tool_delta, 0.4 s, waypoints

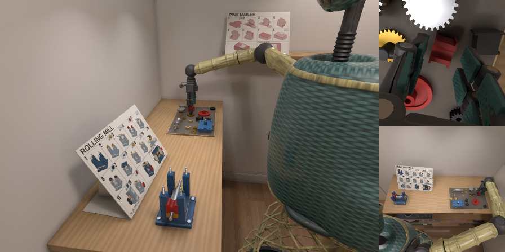R 8 545 1512, -1 100 0, 32 0 95, 43. Base. Camera 624, -1 44 90, 100 1 0

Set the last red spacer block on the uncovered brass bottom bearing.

R501501532499499501500
